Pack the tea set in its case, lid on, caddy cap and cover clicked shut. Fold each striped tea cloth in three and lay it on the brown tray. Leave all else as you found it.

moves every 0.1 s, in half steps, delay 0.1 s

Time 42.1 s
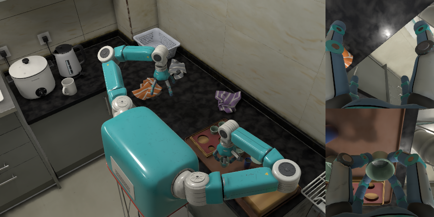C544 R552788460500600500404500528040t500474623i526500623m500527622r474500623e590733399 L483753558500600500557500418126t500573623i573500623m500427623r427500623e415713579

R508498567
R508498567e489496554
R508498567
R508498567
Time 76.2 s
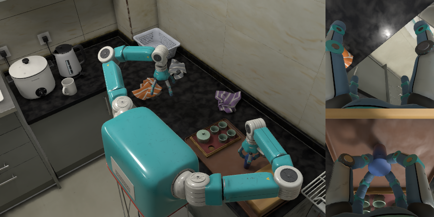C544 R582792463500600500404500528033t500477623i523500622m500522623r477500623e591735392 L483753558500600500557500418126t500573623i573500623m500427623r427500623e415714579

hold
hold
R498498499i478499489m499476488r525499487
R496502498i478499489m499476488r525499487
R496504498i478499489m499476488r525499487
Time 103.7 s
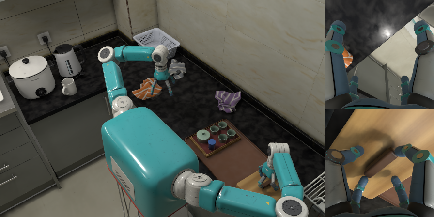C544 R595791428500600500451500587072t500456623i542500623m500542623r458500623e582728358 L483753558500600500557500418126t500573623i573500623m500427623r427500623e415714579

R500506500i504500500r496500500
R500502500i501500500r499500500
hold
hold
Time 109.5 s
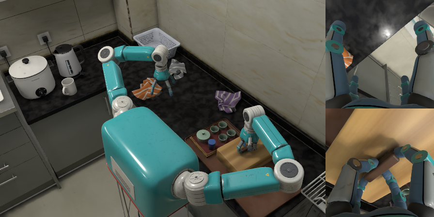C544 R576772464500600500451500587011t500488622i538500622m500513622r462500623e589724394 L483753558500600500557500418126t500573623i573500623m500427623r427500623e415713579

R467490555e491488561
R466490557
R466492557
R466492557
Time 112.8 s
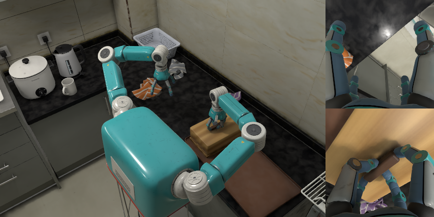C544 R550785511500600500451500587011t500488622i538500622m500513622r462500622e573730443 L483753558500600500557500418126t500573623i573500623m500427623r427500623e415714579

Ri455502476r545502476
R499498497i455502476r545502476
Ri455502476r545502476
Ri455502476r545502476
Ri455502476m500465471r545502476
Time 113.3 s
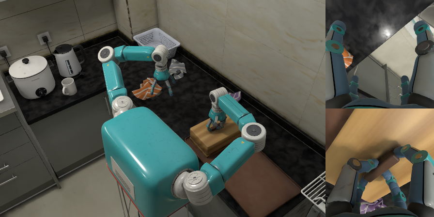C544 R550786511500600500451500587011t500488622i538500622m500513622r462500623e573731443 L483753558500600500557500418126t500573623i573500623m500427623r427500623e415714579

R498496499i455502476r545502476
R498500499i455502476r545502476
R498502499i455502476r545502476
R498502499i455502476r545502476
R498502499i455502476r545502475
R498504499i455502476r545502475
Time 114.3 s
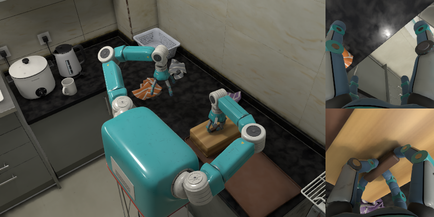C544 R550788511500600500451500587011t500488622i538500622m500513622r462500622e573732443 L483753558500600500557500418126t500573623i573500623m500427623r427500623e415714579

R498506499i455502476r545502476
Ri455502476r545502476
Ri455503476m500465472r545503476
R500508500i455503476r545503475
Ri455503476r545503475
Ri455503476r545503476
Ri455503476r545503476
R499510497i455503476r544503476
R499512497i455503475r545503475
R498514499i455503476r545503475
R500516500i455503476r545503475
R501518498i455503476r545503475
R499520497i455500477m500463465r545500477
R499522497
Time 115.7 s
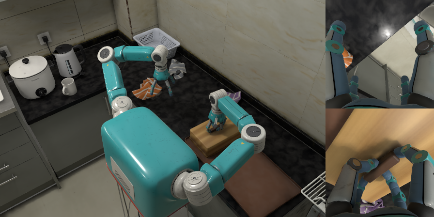C544 R550789511500600501451499587011t500488622i538500622m500513622r462500622e573733443 L483753557500600500557500418126t500573623i573500623m500427623r427500623e415714579

R501524498498500499500
hold
R500522500
hold
hold
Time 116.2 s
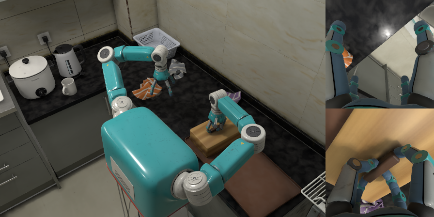C544 R550789511500600501451500587011t500488622i538500622m500512622r462500622e573733443 L483753557500600500557500418126t500573623i573500623m500427623r427500623e415714579

R500518500
R500514500
R500508500
R500504500e500498500
R500500500e500496500
R500498500e501498498
R500494500e500498500
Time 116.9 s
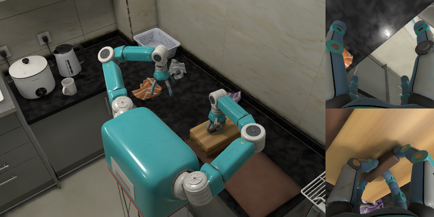C544 R550789511500600500451500587011t500488622i538500622m500512622r462500622e573732443 L483753557500600500557500418126t500573623i573500623m500427623r427500623e415714579

R500492500e500498500
Re501498498
hold
hold
R498494499
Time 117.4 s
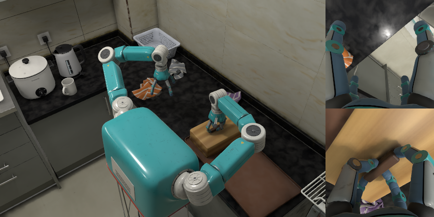C544 R550789511500600500451500587011t500488622i538500622m500512622r462500622e573732443 L483753558500600500557500418126t500573623i573500623m500427623r427500623e415714579

R498496499
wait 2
R498498499t500516490i474500492m500478485r526500492
Rt500501500i499500500m500499500r501500500
Rt500499500i501500500m500501500r499500500
Rt500498500i502500500m500502500r498500500
Rt500497499i503500500m500503499r497500500
Rt500488500i507500500m500512500r493500500
R499498497t500473499i516500500m500525500r484500500
Rt500473500i517500500m500527501r483500500
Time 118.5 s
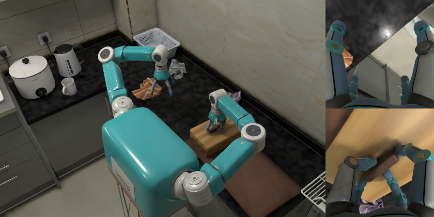C544 R550789511500600500451500587022t500482622i543500623m500518622r457500623e573732443 L483753558500600500557500418126t500573623i573500623m500427623r427500623e415714579

Rt500482500i511500500r490500500
Ri502500500r498500500
Ri496500500r504500500
Ri494500500r506500500
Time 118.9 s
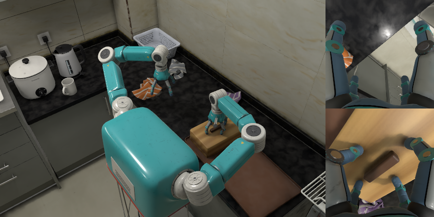C544 R550789511500600500451500587073t500456623i558500623m500543623r443500623e573732443 L483753558500600500557500418126t500573623i573500623m500427623r427500623e415714579

Ri493500500r507500500
Ri493500500r507500500
Ri493500500r507500500
R500492500t500497500i496500500m500503500r503500500
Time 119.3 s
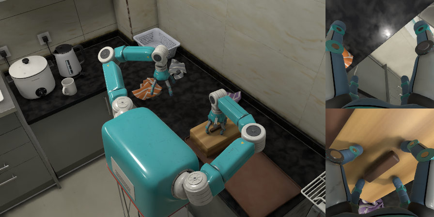C544 R550789511500600500451500587075t500456623i550500623m500544623r450500623e573732443 L483753558500600500557500418126t500573623i573500623m500427623r427500623e415714579

R498480499
R498466499t500498500m500502500
R498454499
R497450492t500505500i495500500m500495500r505500500
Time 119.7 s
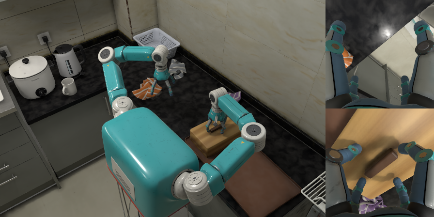C544 R550785511500600500451500587080t500453623i547500623m500546623r453500623e573730443 L483753558500600500557500418126t500573623i573500623m500427623r427500623e415714579

R494450480
R489462460t500505500i495500500m500495500r505500500e517474470
R484480443t500505500i495500500m500495500r505500500e523478462
R480494430t500505500i495500500m500495500r505500500
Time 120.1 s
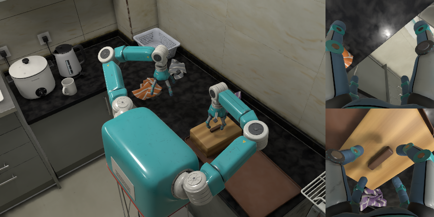C544 R549776507500600500451500587071t500458623i543500623m500542623r457500623e574725440 L483753558500600500557500418126t500573623i573500623m500427623r427500623e415714579

R480500426t500501500i498500500m500499500r502500500
R478500425t500509499i487500498m500487498r513500498
R476500424t500502500i498500500m500498500r502500500
R478500425t500510498i487500497m500486497r514500497
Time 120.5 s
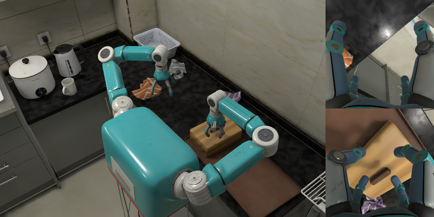C544 R544775491500600500451500587062t500463623i537500623m500537623r463500623e581723429 L483753558500600500557500418126t500573623i573500623m500427623r427500623e415714579

R479500423t500497501i503500501m500503501r497500501
R479502423i504500501m500504501
R478502425499500502500t500495501
R477506429
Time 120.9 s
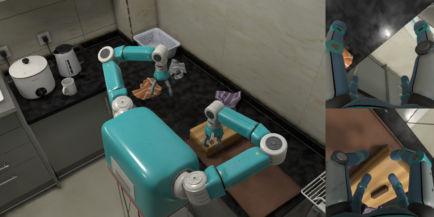C544 R540776475501600500451500587055t500465623i533500623m500533623r467500623e585723419 L483753558500600500557500418126t500573623i573500623m500427623r427500623e415714579

R479516434498500504500
R478530440496500505500r499500500
R478544447495500507500
R480548456495498507500e510528482
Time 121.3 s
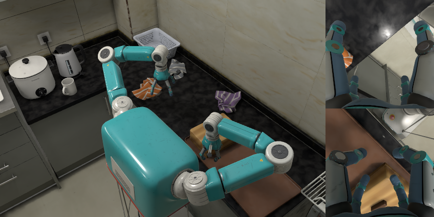C544 R535781460498600499451500587060t500463623i537500623m500536623r464500623e588725411 L483753557500600500557500418126t500573623i573500623m500427623r427500623e415714579

R483542464497498507500
R486534472498500505500
R489524480498500504500
R495514487497500501500
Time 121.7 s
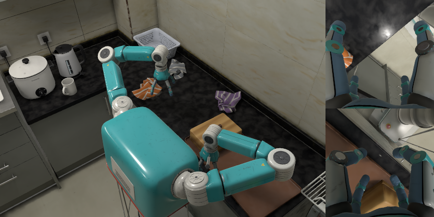C544 R531790452493600497450499587060t500463623i537500623m500536623r464500623e589731408 L483753558500600500557500418126t500573623i573500623m500427623r427500623e415714579

R498504495
hold
R498498499
hold
B499500496
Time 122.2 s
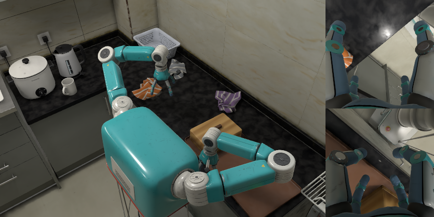C544 R530793450493600496450500587060t500463623i537500623m500536623r464500623e589732408 L483753558500600500557500418126t500573623i573500623m500427623r427500623e415714579

B497500484
B495500466
L499496497 B492500451
R501498498 B489498440
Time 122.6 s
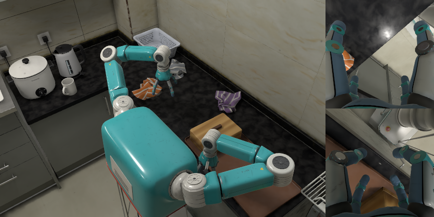C544 R529793447493600496454500589060t500463623i537500623m500536623r464500623e586732402 L487753556500600500553500415126t500573623i573500623m500427623r427500623e420714580

R501498498 B489497433
L501498498 B489495430
B489493432
B491491437
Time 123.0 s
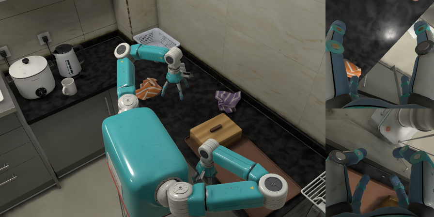C544 R524793434492600497470500595060t500463623i537500623m500536623r464500623e573732380 L501753549500600500538500408126t500573623i573500623m500427623r427500623e439714585

B494489448
B497488466
L499498502
L495498502
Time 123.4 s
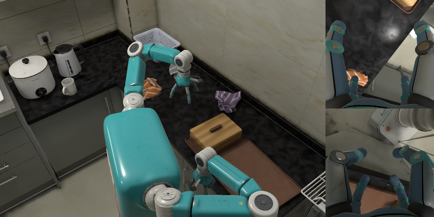C544 R520793426492600498482500598060t500463623i537500623m500536623r464500623e562732366 L511753543500600500526500404126t500573623i573500623m500427623r427500623e454714586

R497496501 L493496501
hold
hold
hold
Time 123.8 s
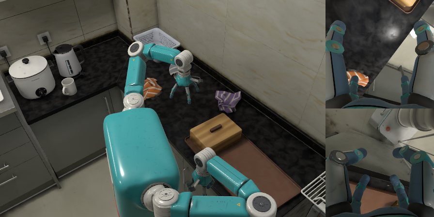C544 R519792426492600498483500598060t500463623i537500623m500536623r464500623e560732365 L511753543500600500526500403126t500573623i573500623m500427623r427500623e454714586

hold
hold
hold
hold
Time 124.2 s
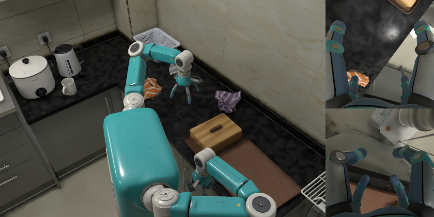C544 R519792425492600498483500599060t500463623i537500623m500536623r464500623e560732365 L511753542500600500525500403126t500573623i573500623m500427623r427500623e454714586

L494500508500502500500t500492500i491500500m500509500r509500500 B500500500
L490502518t500488500i488500500m500512500r512500500
L482502525500504500500t500489500i489500500m500511500r511500500
L484506537500506500500t500491499i490500499m500510499r510500499
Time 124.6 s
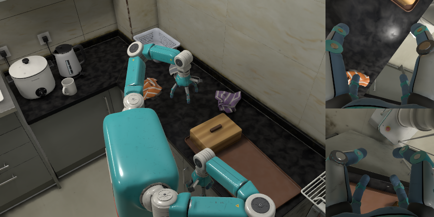C544 R518792425492600498483500599060t500463623i537500623m500536623r464500623e559732364 L510753544500600500524500403118t500566624i565500624m500435624r435500624e452714586

L479512548500508500500t500494500i489500500m500511500r511500500
R497496501 L470512554500508500500t500495500i489500500m500511500r511500500
L470512559500510500500t500495500i488500500m500512500r512500500
L473512562500510500500t500493500i488500500m500512500r512500500
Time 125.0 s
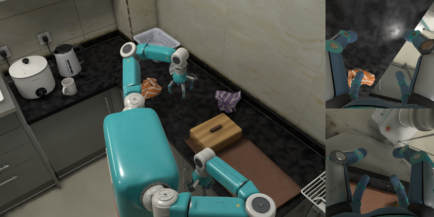C544 R519792425492600498483500599060t500463623i537500623m500536623r464500623e560732365 L506756554500600500519500402096t500556623i553500623m500447623r447500623e442714586

L474512560500510500500t500492500i488500500m500512500r512500500
R498498499 L471512561500510500500t500492500i488500500m500512500r512500500
L471514561500510500500t500492500i488500500m500512500r512500500
L474512560500510500500t500492500i488500500m500512500r512500500
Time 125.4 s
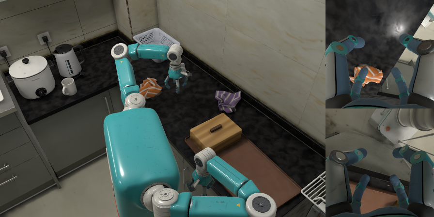C544 R519792426492600498483500599060t500463623i537500623m500536623r464500623e560732365 L500759568500600500511500401073t500548623i539500623m500461623r461500623e430714583

L474512560502510501500t500488500i488500500m500512500r512500500
L474512560502510501500t500488500i494500500m500506500r506500500
R499498497 L474514560500510500500t500488500i495500500m500505500r505500500
L474514560500510500500i498500499m500502499r502500499
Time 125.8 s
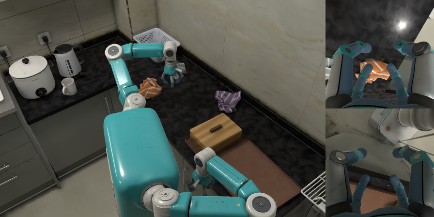C544 R519792426492600498483500599060t500463623i537500623m500536623r464500623e560732365 L495763582500600500504500400048t500535623i527500623m500473623r473500623e422712581

R498498499 L471514561500510500500t500491497i484500494m500516494r516500494e481504494
L471512561500510500500t500497500i499500500m500501500r501500500
L474512560501510498500t500493498i491500497m500509497r508500497
L472514560502510501500t500484493i481500490m500519490r519500490
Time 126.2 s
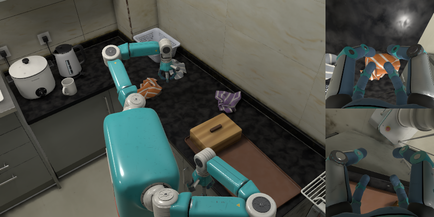C544 R519793425492600498483500599060t500463623i537500623m500536623r464500623e560732365 L489766595500600499496499400029t500525622i518500621m500482621r482500621e418713579

L471514561502510501500t500499500i501500500m500499500r500500501
L473514562500510500500t500504503i510500504m500490504r490500504
L474514560500510500500
L474518559500508500500
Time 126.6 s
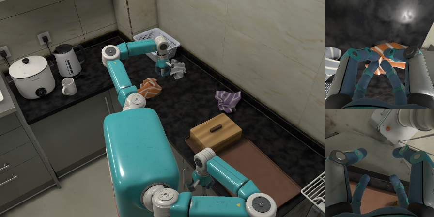C544 R519792425492600498483500599060t500463623i537500623m500536623r464500623e560732365 L483770609500600500489500401021t500520621i515500620m500485620r486500620e417712579

L474520559500506500500
L474522559500504500500
L475524557500504500500
L476526555
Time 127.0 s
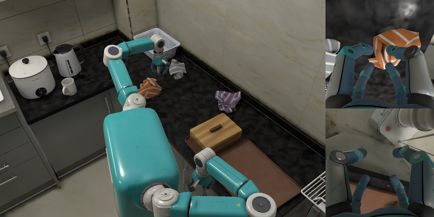C544 R519792425492600498483500599060t500463623i537500623m500536623r464500623e560732365 L478775622500600499484499401033t500523623i523500623m500477623r477500623e420713580

L473528556
L476528555
L477528553
L478528551
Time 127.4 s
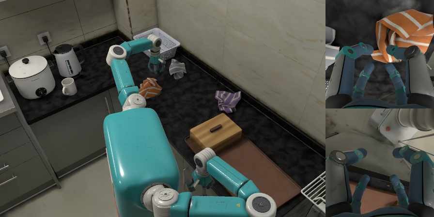C544 R519792425492600498483500599060t500463623i537500623m500536623r464500623e560732365 L473781635500600499483499401033t500523624i523500623m500477623r476500623e424715583

L480524546
L484520537
L486514527
L492508518
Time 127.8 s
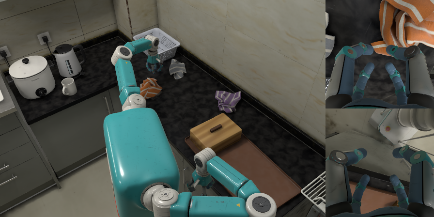C544 R519792425492600498483500599060t500463623i537500623m500536623r464500623e560732365 L469787645500600500483500402034t500523624i523500623m500477623r476500623e430719585

L496502509
hold
L498498499
hold
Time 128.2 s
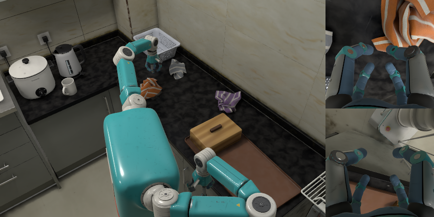C544 R519793425492600498483500599060t500463623i537500623m500536623r464500623e560732365 L468789648500600500483500402034t500523624i523500623m500477623r476500623e432720586

hold
hold
L498506504t500499500i499500500m500501500r501500500
L499516506
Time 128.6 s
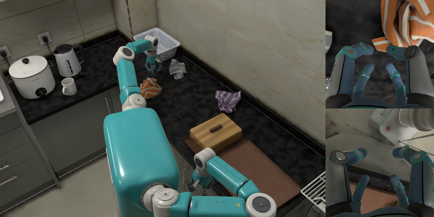C544 R519792425492600498483500599060t500463623i537500623m500536623r464500623e560732365 L468789648500600500483500401034t500523624i523500623m500477623r476500623e432720586

L500528509
L499534513
L499538513
L500538509
